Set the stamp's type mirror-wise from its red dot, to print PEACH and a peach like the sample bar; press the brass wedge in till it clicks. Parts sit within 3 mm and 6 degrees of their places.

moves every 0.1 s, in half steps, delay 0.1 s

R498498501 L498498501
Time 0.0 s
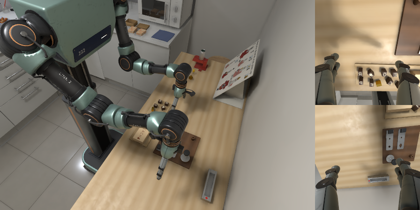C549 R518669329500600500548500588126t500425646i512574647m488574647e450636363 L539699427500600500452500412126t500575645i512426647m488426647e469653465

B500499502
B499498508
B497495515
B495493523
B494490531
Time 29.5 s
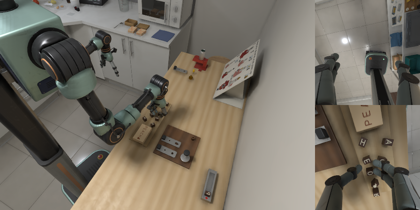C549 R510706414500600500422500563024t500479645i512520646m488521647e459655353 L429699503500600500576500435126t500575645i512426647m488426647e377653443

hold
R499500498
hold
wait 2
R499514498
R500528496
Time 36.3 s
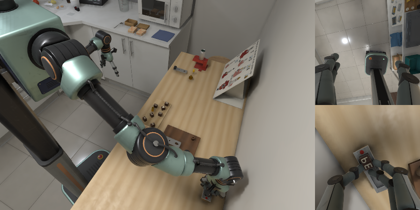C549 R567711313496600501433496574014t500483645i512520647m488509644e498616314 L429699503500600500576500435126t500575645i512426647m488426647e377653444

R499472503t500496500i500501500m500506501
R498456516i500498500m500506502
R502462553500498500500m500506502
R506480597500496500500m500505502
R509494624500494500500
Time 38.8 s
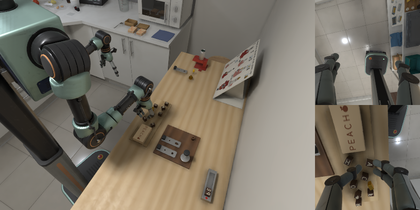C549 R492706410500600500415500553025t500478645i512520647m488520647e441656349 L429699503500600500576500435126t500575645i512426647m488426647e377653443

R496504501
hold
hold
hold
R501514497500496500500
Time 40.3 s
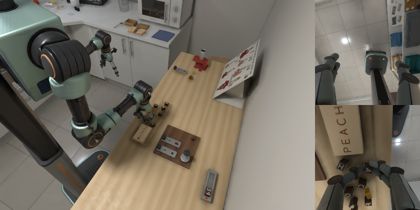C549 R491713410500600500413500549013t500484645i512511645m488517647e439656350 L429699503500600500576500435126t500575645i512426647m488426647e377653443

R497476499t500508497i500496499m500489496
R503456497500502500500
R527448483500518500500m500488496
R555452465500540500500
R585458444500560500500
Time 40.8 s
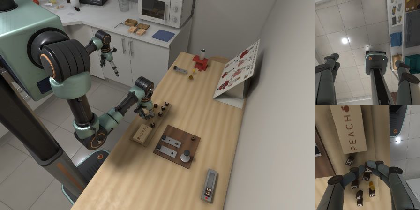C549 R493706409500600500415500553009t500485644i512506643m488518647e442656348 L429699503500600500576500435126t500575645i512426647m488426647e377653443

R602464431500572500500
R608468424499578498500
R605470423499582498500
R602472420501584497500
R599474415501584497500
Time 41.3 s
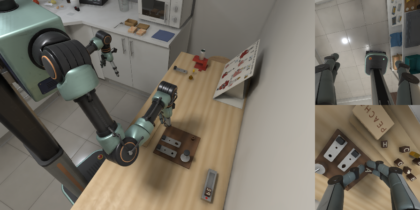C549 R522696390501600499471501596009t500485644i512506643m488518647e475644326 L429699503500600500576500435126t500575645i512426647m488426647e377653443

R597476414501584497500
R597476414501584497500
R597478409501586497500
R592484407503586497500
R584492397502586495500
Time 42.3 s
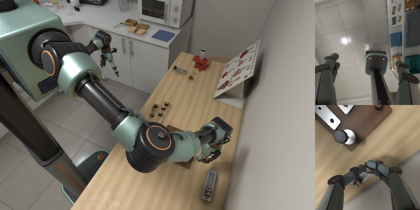C549 R565695338504600498594497534009t500485644i512506643m488518647e500600306 L429699503500600500576500435126t500575645i512426647m488426647e377653444

R505530416501546497500
R501526433499536498500
R502516456499522498500
R500508474499514498500
R498502486
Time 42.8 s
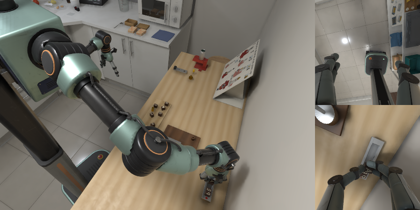C549 R568703320504600498600496501009t500485644i512506643m488518647e498603305 L429699503500600500576500435126t500575645i512426647m488426647e377653444

R495502493
R495500498
R497498499500500500500
R497498499t500506498m500487495
hold
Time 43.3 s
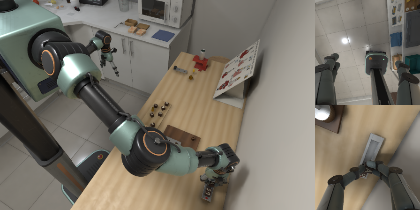C549 R568703318505600497600495499009t500485644i512506643m488518647e498604305 L429699503500600500576500435126t500575645i512426647m488426647e377653444

hold
hold
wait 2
R496494501
hold
R496496500
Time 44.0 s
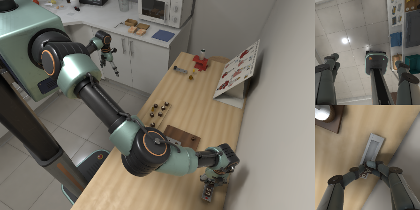C549 R568704319505600497600495499010t500485645i512506643m488517646e498604305 L429699503500600500576500435126t500575645i512426647m488426647e377653444

hold
hold
R495506498501502502500
R494516496503502503500
R495522498503502503500
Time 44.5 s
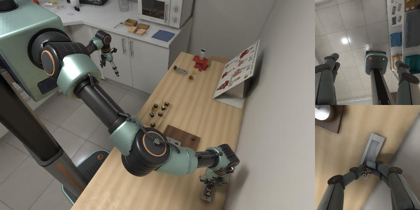C549 R567705318504600498600496498010t500485645i512506643m488517646e498605305 L429699503500600500576500435126t500575645i512426647m488426647e377653444

R495518498
R496514500
R496510500
R495508498
R494506496
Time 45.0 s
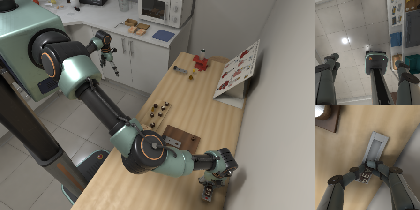C549 R567709318503600499600497498010t500485645i512506643m488517646e496612308 L429699503500600500576500435126t500575645i512426647m488426647e377653444

hold
hold
hold
R496498500t500504499m500492498
Rt500501500m500499500
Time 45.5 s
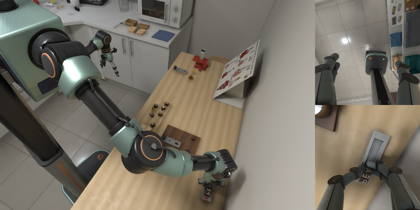C549 R567710318503600499600497498010t500485645i512506643m488517646e496613308 L429699503500600500576500435126t500575645i512426647m488426647e377653444

Rt500499500i500501500m500501500
Rt500497500i500503500m500502500
R497496499t500496499i500505500m500503499
R497490499t500497500
R498472501t500499500m500502500
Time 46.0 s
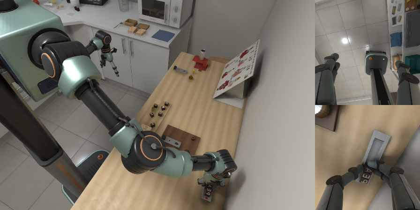C549 R567710318503600499600497498016t500481644i512509643m488520646e496613308 L429699503500600500576500435126t500575645i512426647m488426647e377653444

R498456512t500499501i500507502m500500501
R497452546500504500500i500508502m500499500
R497456583500510500500t500498501i500507503m500499500
R497462611501514502500i500505502
R496464624501514502500t500499500
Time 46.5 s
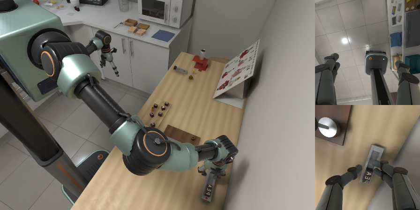C549 R567701329503600498600497493023t500479645i512518646m488521647e498605306 L429699502500600500576500435126t500575645i512426647m488426647e377653444

R482474628502514499500
R466482624502516499500
R446490619501518502500
R434496610501518502500
R422504607502518499500
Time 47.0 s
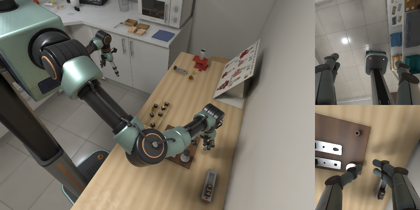C549 R561696359502600499598498481024t500479645i512520647m488521647e497617314 L429699503500600500576500435126t500575645i512426647m488426647e377653444

R415508605502518499500
R413510600501518502500
R410512599501516502500
R408514597501516502500
R405514596500518500500
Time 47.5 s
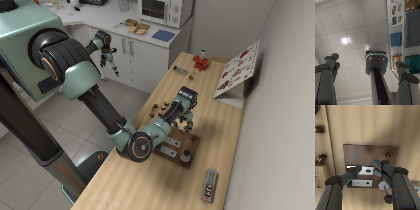C549 R540699386501600499594499465024t500479645i512520647m488521647e487636326 L429699503500600500576500435126t500575645i512426647m488426647e377653443

R405514592500518500500
R404516588501516502500
R410516581501514502500
R417514572500514500500
R429512559500512500500
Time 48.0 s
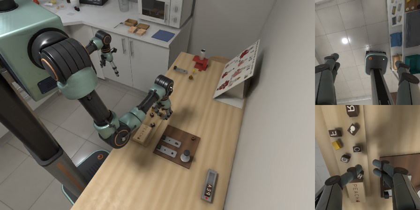C549 R513704411500600500587500450024t500479645i512520647m488521647e466653348 L429699503500600500576500435126t500575645i512426647m488426647e377653443

R443508546500510500500
R461506531
R475504519502504499500
R487504505
R495504498
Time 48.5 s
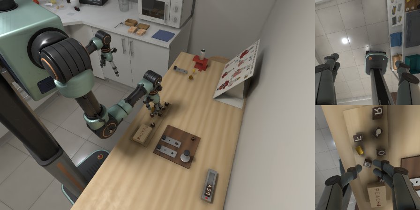C549 R502706421500600500583500444024t500479645i512520647m488521647e451656361 L429699503500600500576500435126t500575645i512426647m488426647e377653443

hold
hold
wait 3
R499500498
R501500497
hold
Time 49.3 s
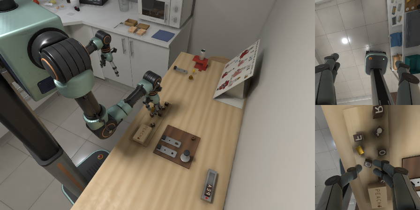C549 R502706421500600500583500444024t500479645i512520647m488521647e450656360 L429699503500600500576500435126t500575645i512426647m488426647e377653443

hold
hold
R500514500
R500528500500502500500
R499530498
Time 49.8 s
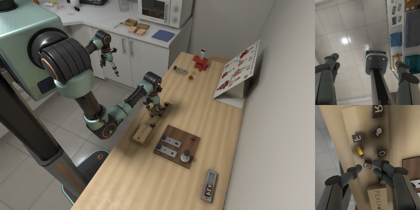C549 R502709421500600500583500444024t500479645i512520647m488521647e450656360 L429699503500600500576500435126t500575645i512426647m488426647e377653443

R499522498500502500500t500504500i500496500m500496500
R499512498t500505500i500495500m500495500
Rt500505500i500495500m500495500
Rt500505500i500495500m500495500
R497498499t500502499i500498499m500498499
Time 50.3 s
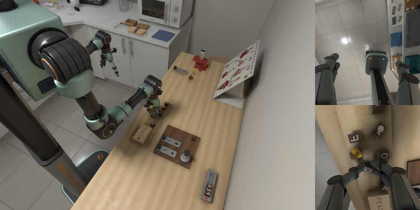C549 R502713421500600500582500443016t500483646i512515647m488517647e450656360 L429699503500600500576500435126t500575645i512426647m488426647e377653443

Rt500506497i500497498m500495497
Rt500510495i500495497m500491496
R499496498t500509496i500495498
R499478498m500490497
R502458495
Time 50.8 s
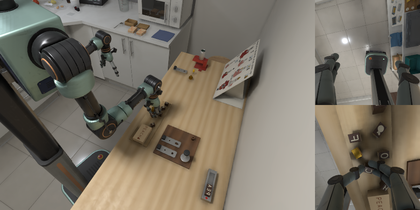C549 R502713420500600500582500443011t500485644i512509644m488518646e450656360 L429699503500600500576500435126t500575645i512426647m488426647e377653443

R520450479500496500500t500507498
R543454457500490500500m500489497
R568464432500486500500
R582472415500484500500
R586478407499482498500
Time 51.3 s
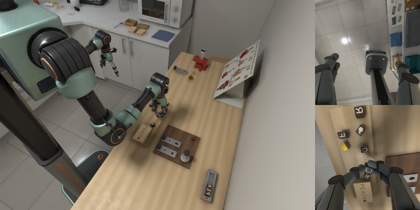C549 R513702410501600500586499449010t500486645i512508644m488518647e461655351 L429699503500600500576500435126t500575645i512426647m488426647e377653443

R586480403499482498500
R582482403499482498500t500508497i500499500m500488496
R580480403499482498500
R578482404497482499500
R579482401499482498500
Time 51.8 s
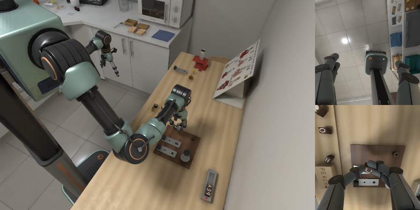C549 R536697385502600499593498464010t500486644i512507644m488518647e484638325 L429699503500600500576500435126t500575645i512426647m488426647e377653443

R580484399499482498500
R576488399499482498500
R570494394499482498500
R562498391499482498500
R551506387499482498500
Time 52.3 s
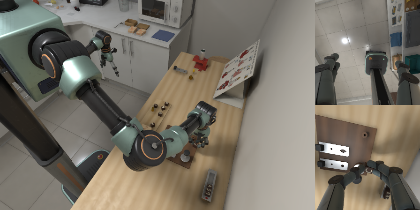C549 R556695359503600499598497480010t500486644i512507644m488518647e496615310 L429699503500600500576500435126t500575645i512426647m488426647e377653443

R546512383497482497500
R535518389497482497500
R526522397499484498500
R516522416499488498500
R510518434499492498500t500507498m500487495
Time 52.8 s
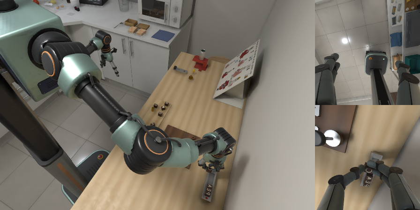C549 R567700331504600498600496495010t500486644i512507644m488518647e499604306 L429699503500600500576500435126t500575645i512426647m488426647e377653444

R504512455497494499500
R501504471
R498502486
R498500494
R497500499500498500500
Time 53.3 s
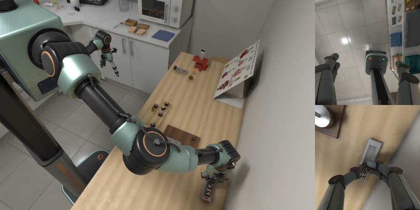C549 R569703322505600498600495499010t500485645i512507644m488518647e498606306 L429699503500600500576500435126t500575645i512426647m488426647e377653444

R497500499
hold
hold
R496496500
hold
R496498500
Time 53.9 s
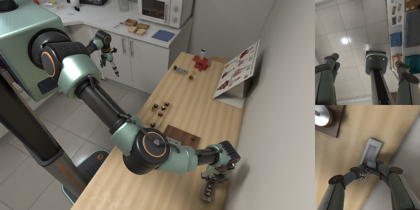C549 R569704321505600498600495500010t500485645i512507644m488517647e498607307 L429699503500600500576500435126t500575645i512426647m488426647e377653444

R496506500501502502500
R494516500503502503500
R494520502
R496518501
R496512500
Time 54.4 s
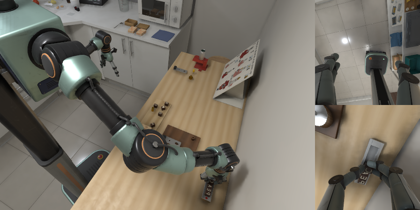C549 R569707322503600499600497499010t500485645i512507644m488517647e497611309 L429699503500600500576500435126t500575645i512426647m488426647e377653444

R496510500
R495508498
R494506496
hold
R497498497
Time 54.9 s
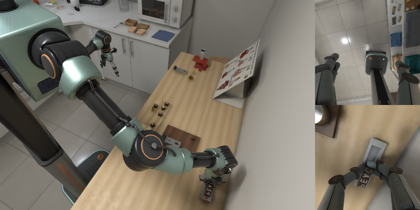C549 R568710321503600499600497499010t500485645i512507644m488517647e496615310 L429699503500600500576500435126t500575645i512426647m488426647e377653444

hold
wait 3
R496496500
hold
R496496500
hold
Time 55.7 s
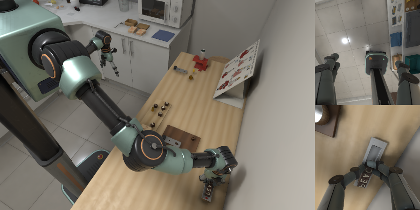C549 R568710321503600499600497499010t500485645i512507644m488518647e496615310 L429699503500600500576500435126t500575645i512426647m488426647e377653444

hold
Rt500504499m500493498
R496498500t500499500m500499500
Rt500499500i500502500m500502500
Rt500497500i500503500m500503500
R496496500t500496500i500505501m500503500
R498490501m500503500
R499472503500500500500i500503500
